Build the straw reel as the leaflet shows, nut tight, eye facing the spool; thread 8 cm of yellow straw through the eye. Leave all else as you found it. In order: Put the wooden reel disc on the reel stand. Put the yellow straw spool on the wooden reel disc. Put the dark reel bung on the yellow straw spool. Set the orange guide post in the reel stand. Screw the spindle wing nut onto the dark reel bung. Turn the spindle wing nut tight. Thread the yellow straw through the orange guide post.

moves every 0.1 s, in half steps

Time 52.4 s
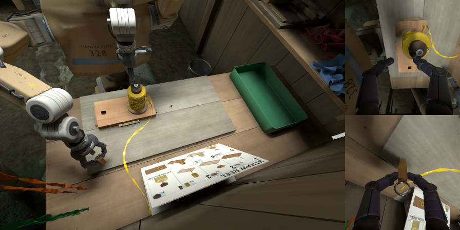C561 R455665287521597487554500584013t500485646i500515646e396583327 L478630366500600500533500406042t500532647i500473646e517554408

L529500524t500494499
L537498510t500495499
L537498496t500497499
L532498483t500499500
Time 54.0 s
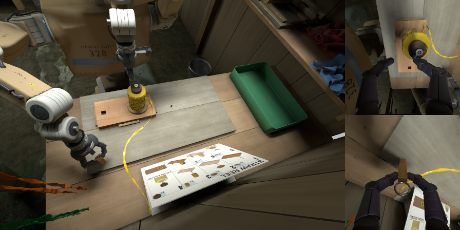C561 R455665287521597487554500584013t500485646i500515646e396583327 L478630366500600500533500406042t500532647i500473646e517555408

L527500525t500494499
L534498514
L538498500t500497499
L534500486t500499500
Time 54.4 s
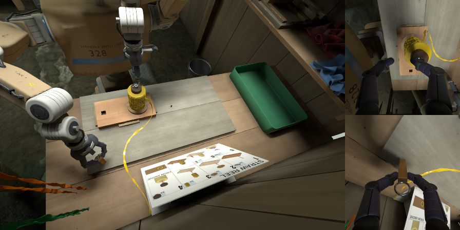C561 R455665287521597487554500584013t500485646i500515646e396583327 L484630368500600500533500406035t500525646i500473646e523555409

L525500475
L512500469t500502501
L499498468t500504501
L486498469t500505501
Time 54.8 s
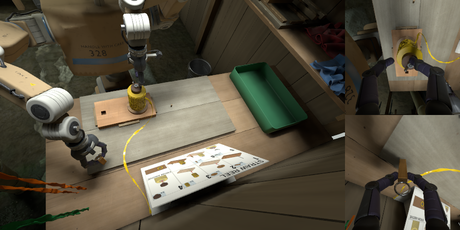C561 R455665287521597487554500584013t500485646i500515646e396583327 L487630362500600501533501406034t500523645i500473646e520556408

L479498478t500506501
L485498491t500505501
L493498500
Lt500502500
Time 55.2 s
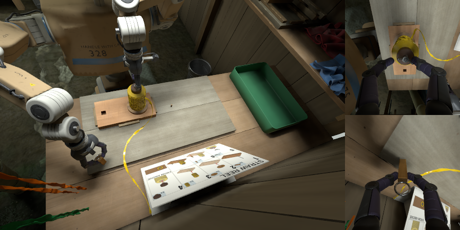C561 R455665287521597487554500584013t500485646i500515646e396583327 L484630359500600501534501406040t500529647i500473646e516556406

Lt500501500
Lt500496500i500503500
L501500502500514500500t500492500i500505500
L502500499500530500500t500491497i500511497
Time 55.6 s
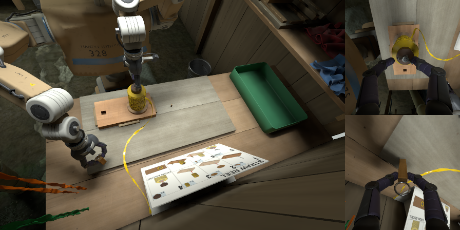C561 R455665287521597487554500584013t500485646i500515646e396583327 L484631359500600500530500405036t500527647i500475646e516556406

L502502499500540500500t500483494i500523492
L501502497500542500500t500476490i500532485
L502502499500542500500i500525488
L502502499498542501500t500484494i500519492
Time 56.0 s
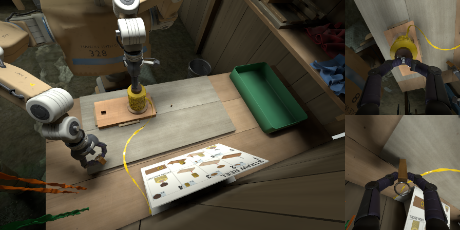C561 R455665287521597487554500584013t500485646i500515646e396583327 L485631358500600501502501400002t500511641i500492641e515555407

L501502497498546501500t500490497i500518492
L501504497500552500500t500491497i500516493
L499504498500554500500t500494497i500514494
L500504500500556500500t500497499i500510496e491492508
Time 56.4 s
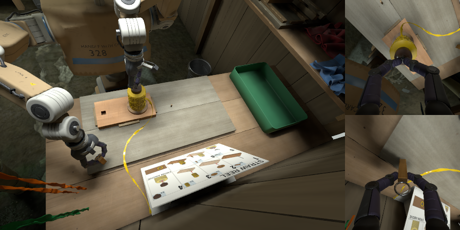C561 R455665287521597487554500584013t500485646i500515646e396583327 L485631358500600501467501405002t500510642i500491642e514554408

L498504501500558500500t500499500i500507498
L498504501500558500500t500500501i500505499
L498504501498546501500t500501501i500504499
L499498503500494500500t500501501i500504499
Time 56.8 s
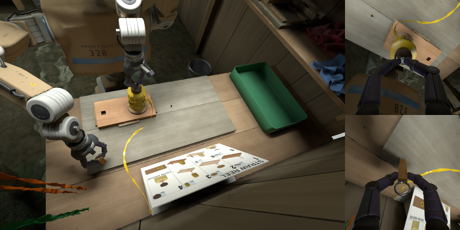C561 R455665287521597487554500584013t500485646i500515646e396583327 L485631357501600501439501421005t500511643i500490643e512552410

Lt500501500
hold
hold
hold
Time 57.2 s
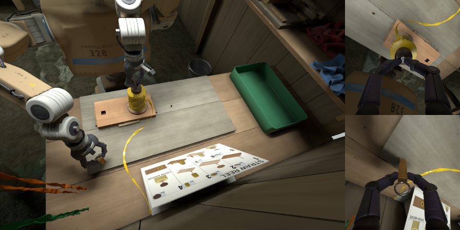C561 R455665287521597487554500584013t500485646i500515646e396583327 L485631357501600501444501417004t500511643i500491643e512552410

R500490504
R498482508500498500500 Lt500506502i500497501
R496470521498492501500 L499492503t500517503i500483503
R491460536498486501500 L499482503500500500500t500523504i500473504
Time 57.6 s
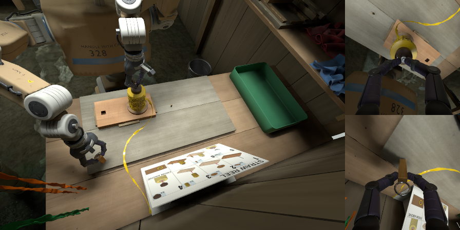C561 R455662289521597487552500586013t500485646i500515646e395581328 L485630357501600501444501417012t500516644i500487644e512552410

R486456561499476503500 L504468507500492500500t500524502i500474502
R481460580499468503500 L513456513500480500500
R483468595499462503500 L527450525500464500500t500506500i500493500
R483476602500460504500 L539452537499448498500
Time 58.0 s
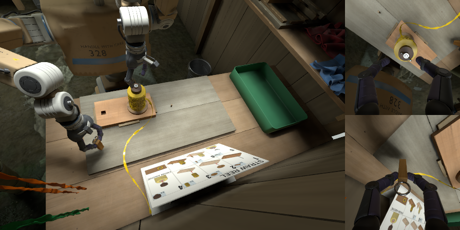C561 R452654303522597490533502594013t500485646i500515646e386574330 L487622359500600501456501410060t500539646i500463646e512550414

R485482605502456503500e471476513 L551460548499434498500
R486488603504454502500e475480513 L558472556500428500500
R486494603503452501500 L564484559500426500500
R484498604504450500500 L566494561502424499500
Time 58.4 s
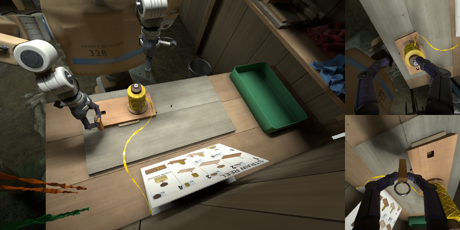C561 R449652324523597497502503600013t500485646i500515646e380570333 L499616370500600500503500400061t500539646i500462647e524547423

R482504596504452500500 L567502560502424499500e567502543
R483510583504458500500 L566510561502424499500e561504549
R488512561504468500500 L566514561502426499500e563510548
R494510539503478498500 L564514559502426499500e561518545
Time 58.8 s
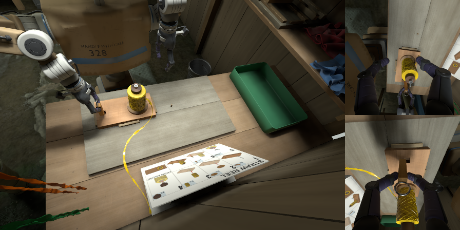C561 R446654341523597505472501596013t500485646i500515646e377569333 L513618382500600500555500416061t500539646i500462647e539548433

R497504518503488498500 L561510554500430500500e547512549
L554506549500440500500e531508551
R499498503 L537500538502456499500e518504536
L523498526502470499500
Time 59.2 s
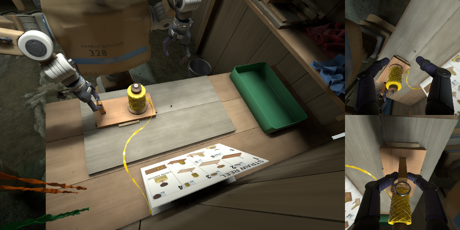C561 R445655343523597508467500595013t500485646i500515646e376570332 L524620391500600499585500447061t500539646i500462647e547551444

R498498501 L510498513502486499500
hold
hold
hold
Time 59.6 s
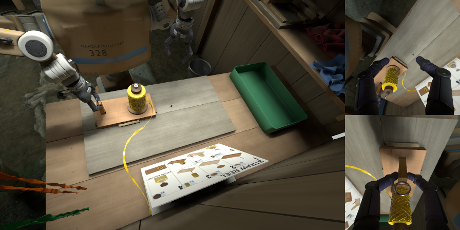C561 R445655343523597508467500595013t500485646i500515646e376570332 L526620393500600500588500453061t500539646i500462647e548551445

hold
hold
R498498501 L496496500
hold
hold
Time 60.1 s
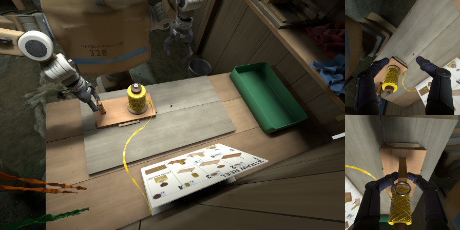C561 R445655343523597508467500595013t500485646i500515646e376570332 L525620393500600500588500453061t500539646i500462647e547551445

hold
hold
R500502500
R500504500
R499508503
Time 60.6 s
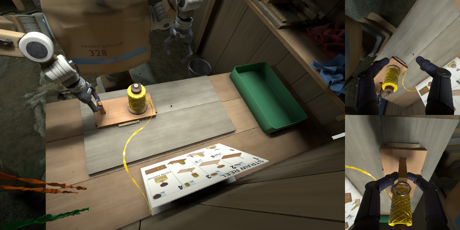C561 R445656343523597508467500595013t500485646i500515646e376571332 L525620393500600500588500453061t500539646i500462647e547551445

R499508503500502500500
R499510503
R498508501
R498508501
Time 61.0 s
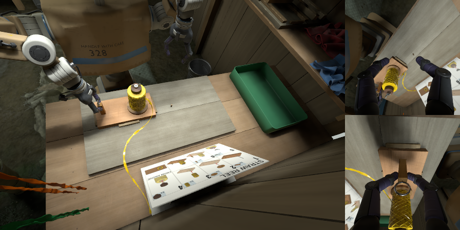C561 R445658343523597508468500595013t500485646i500515646e377572331 L525620393500600500588500453061t500539646i500462647e547551445

R498510501
R499510503
R499510503
R498508501
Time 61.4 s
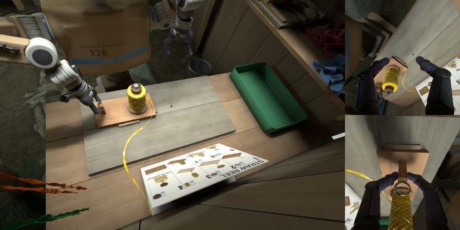C561 R445661343523597508468500595013t500485646i500515646e378573330 L525620393500600500588500453061t500539646i500462647e547551445

R498508501
R498508501
R498510501
R498508501
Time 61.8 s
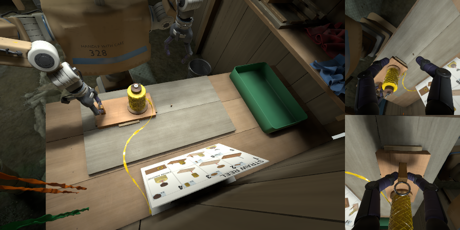C561 R445663343523597508468499595013t500485646i500515646e378575329 L525620393500600500588500453061t500539646i500462647e547551445

R499506503
hold
hold
R498498501
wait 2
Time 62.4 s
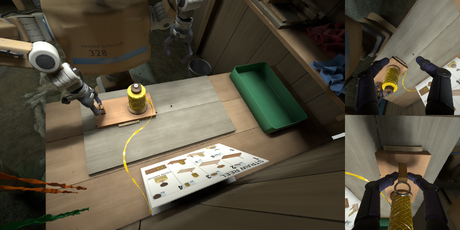C561 R445664343523597508468500595013t500485646i500515646e378575329 L525620393500600500588500453061t500539646i500462647e547551445

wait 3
Rt500519492i500474487
Rt500503501i500487497
Rt500474507i500518506
Rt500457505i500546504
Rt500452500i500548502
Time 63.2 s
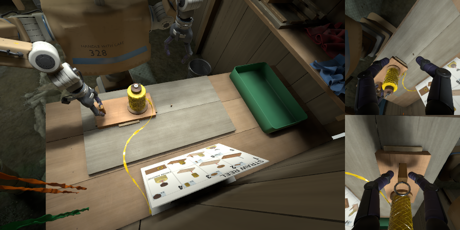C561 R445664343523597508468500595052t500462653i500531652e378575329 L525620393500600500588500453061t500539646i500462647e547551445

Rt500468495i500536496
Rt500481494i500524494
Rt500490496
hold
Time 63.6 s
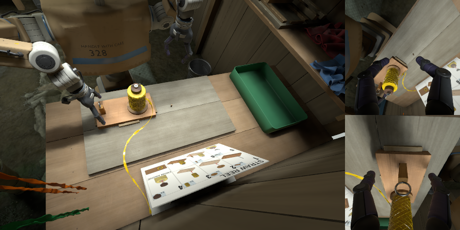C561 R445664343523597508468500595126t500427647i500571648e378575329 L525620393500600500588500453061t500539646i500462647e547551445

Rt500497499
hold
R498496501t500506500i500495500
R498490501i500495500
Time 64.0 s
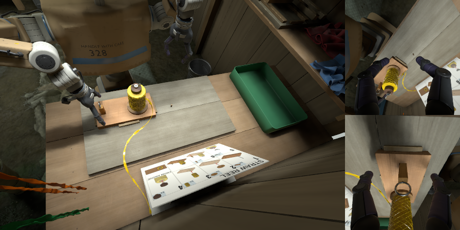C561 R445664343523597508468500595126t500426646i500573647e378575329 L525620393500600500588500453061t500539646i500462647e547551445

R496480500t500504500i500497500
R492464498t500506502i500491502
R487450494t500500501i500499500
R486434485499500503500t500506502i500491502
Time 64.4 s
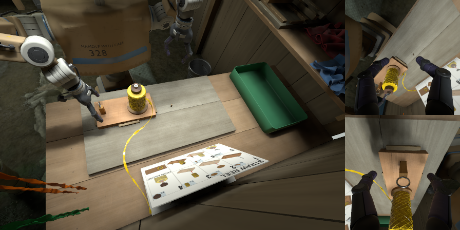C561 R444657342523597508468500595115t500433647i500565648e375572331 L525620393500600500588500453061t500539646i500462647e547551445

R488420472t500498499i500504499
R488410458499500506500
R490408450499500506500i500505498e502458534
R494412448497500507500i500502499e515456536
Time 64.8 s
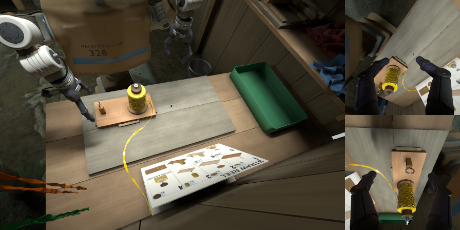C561 R441640334521598507468500595120t500431646i500568647e371565337 L525620393500600500588500453061t500539646i500462647e547551445

R497422450e526462531
R499444463499500506500
R498466478
R498484489
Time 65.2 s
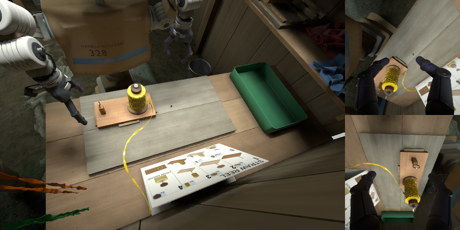C561 R441628326518598507468499595121t500431646i500568647e376559342 L525620393500600500588500453061t500539646i500462647e547551445

hold
hold
hold
R499496503 B502504502
B509515508
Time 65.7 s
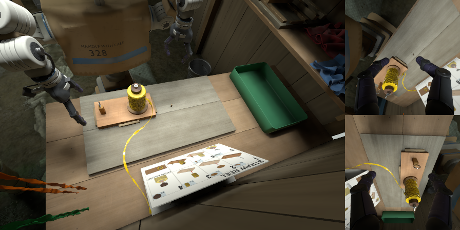C561 R441627325518598507468499595121t500431646i500568647e377559342 L525619393500600500588500453061t500539646i500462647e548551445

B516529515
B523540520
B526546523
B527550527
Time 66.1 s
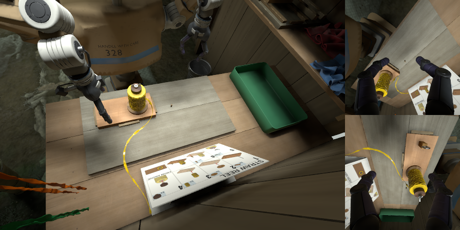C561 R466625329516599506463501593121t500431646i500568647e398559338 L547619401499600498590500457061t500539646i500462647e563551448

R475520464503500498500 B524543522
B517529513
R503486524 B507515505
hold
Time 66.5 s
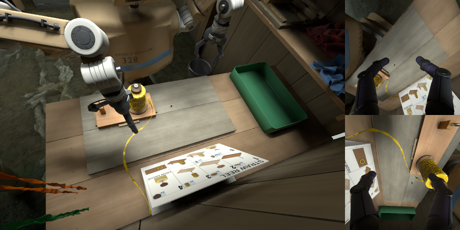C561 R484628323517598509459499591121t500431646i500568647e417559335 L561620398500600501592500462061t500539646i500462647e578551454

hold
hold
hold
hold
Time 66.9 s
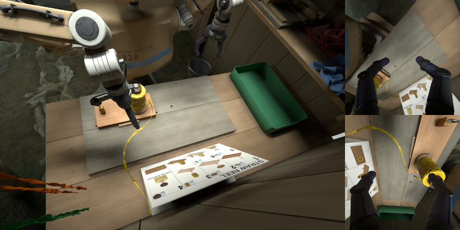C561 R484628324517598508459499591121t500431646i500568647e418559335 L561620400500600500592500462061t500539646i500462647e578551454

hold
hold
hold
hold
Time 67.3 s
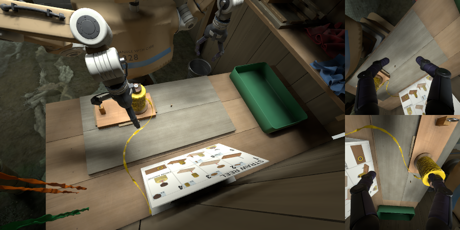C561 R484627325517598508459500591121t500431646i500568647e418558335 L561619400500600500592500462061t500539646i500462647e578551454

hold
R497506495498492501500t500509500i500492500 L490494495500502500500
R494516483496482500500t500513500i500488500 L480490487500506500500
R491532466492466502500i500489500 L466484472500510500500
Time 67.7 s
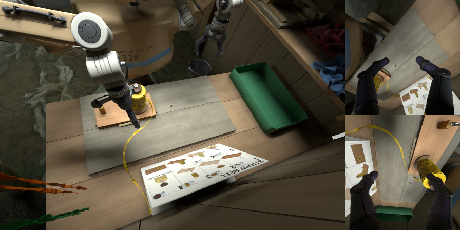C561 R484629323516598508453501588106t500439646i500561647e418559335 L560619399500600500592500460061t500539646i500462647e577550453

R487548449490452504500t500506500i500489500 L452478459500514500500
R486560438489442505500t500504500i500489500 L440472448500518500500
R483568431486434504500t500504500i500489500e529530475 L434470442498522501500
R484572432486432504500t500506500i500489495e529542468 L431470441498522501500
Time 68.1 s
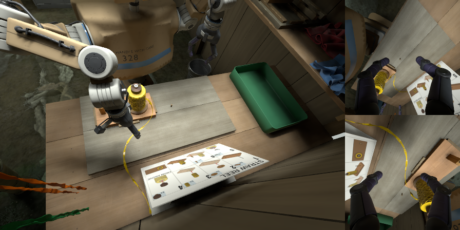C561 R481641311510599506423504563085t500446646i500548647e423563331 L549614388500600501586500449061t500539646i500462647e567546443

R483576435489430505500t500508500i500488490e530554461 L432470443498520501500
R483578442490432506500t500508499i500487485e529556463 L438472449498518501500
R484584447490430506500t500508495i500489488e527558464 L445474452498518501500
R487582456491436505500t500508492i500490493e524554471 L460482466498514501500
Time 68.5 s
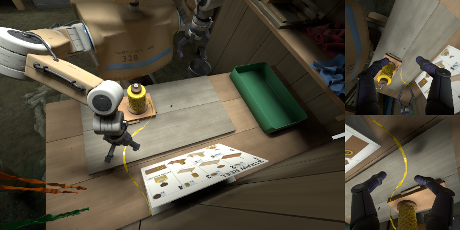C561 R478658298504600503402503518059t500456645i500532633e429574324 L535608377500600501578500438061t500539646i500462647e551544433

R491572466493444504500t500508490i500490498e522552475 L476488480497508499500
R495556480495458503500t500511488i500488499e516546481 L489492493
R498534492497472502500t500510492i500488500e510534486
R497516499t500508495i500490500e506522491
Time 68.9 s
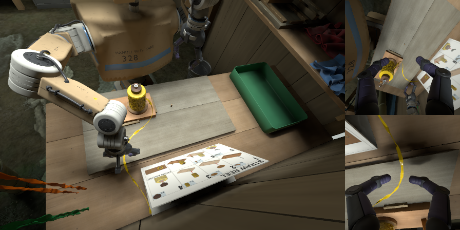C561 R476671292500600501401500487033t500469631i500519631e432583320 L532607373501600500576499435061t500539646i500462647e546544431

R501502502497496499500t500505499i500495500
R499498503t500505500i500496500
Rt500505500i500498500
Rt500510500i500499500
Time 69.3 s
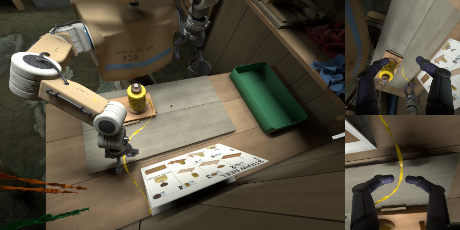C561 R476671292501600500401501485020t500476630i500513631e431584319 L532607373500600499576499435061t500539646i500462647e546544431

Rt500505498i500495497
R502496503t500504500i500499500 L503500505
Rt500504500i500501500
R501496506
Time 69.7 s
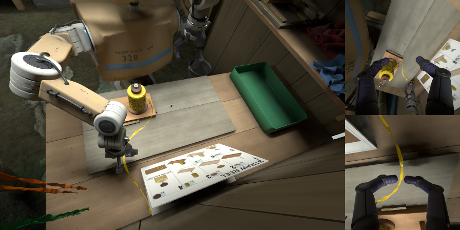C561 R476671292501600500401501485012t500483630i500511630e431584319 L532607374500600499576499435061t500539646i500462647e546544431

Rt500501499i500499499
Rt500504497i500491496
Rt500499500i500500501
R501502502t500503499i500497499
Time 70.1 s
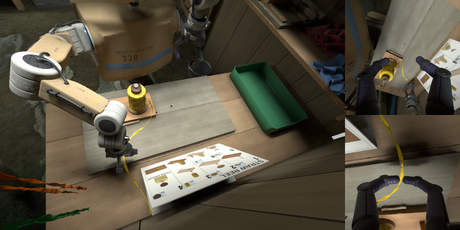C561 R476671292501600500401501485004t500486628i500507628e431583319 L532607374500600499576499435061t500539646i500462647e546544431

R501510502501498502500t500500502i500505503
R499520503t500501501i500504501
R499532503498496501500
R501536502
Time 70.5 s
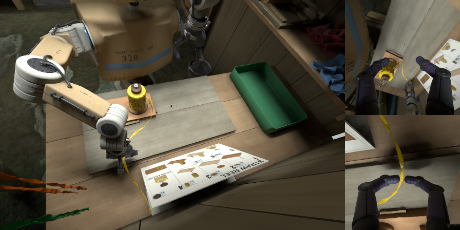C561 R477676292500600500401500483009t500487630i500512630e432586318 L532607374500600499576499435061t500539646i500462647e546544431

R501534502
R499526503500500500500e505526492
R499516503e502526492
R499506503
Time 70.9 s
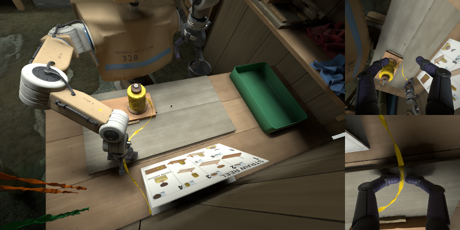C561 R477682292499600500402499483009t500487630i500513630e433591317 L532607374500600499576499435061t500539646i500462647e546544431

hold
R500498504
hold
hold
Rt500505500i500495500
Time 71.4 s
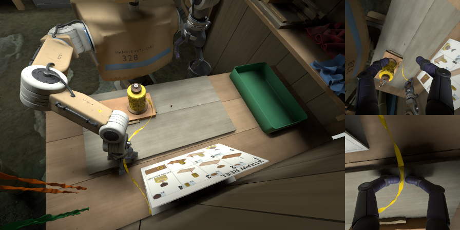C561 R476683292499600500402500483009t500487630i500513630e432592317 L532607374500600499576499435061t500539646i500462647e547544431

hold
Rt500505500
Rt500504500i500495500
Ri500495500
Rt500504500i500495500
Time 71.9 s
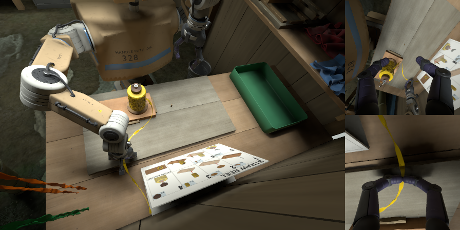C561 R477683292500600500402500483000t500493630i500508631e432591317 L532607374500600499576499435061t500539646i500462647e547544431

Rt500500499i500498499
Rt500503498i500495497
hold
hold
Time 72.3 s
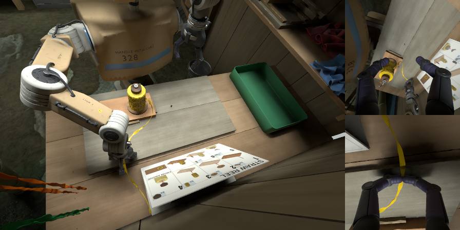C561 R477682292499600500402500483000t500493631i500507631e432591317 L532607374500600500576499435061t500539646i500462647e547544431

R499494503500504500500
R499490506500508500500
R490486514500516500500
R478484525500522500500
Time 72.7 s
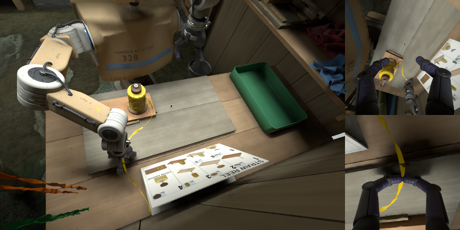C561 R475681293500600500400500491000t500493631i500507631e431591316 L532607374500600500576499435061t500539646i500462647e547544431

R465488538500526500500 L500498504
R457492548500526500500
R451496554500526500500
R447496556500528500500
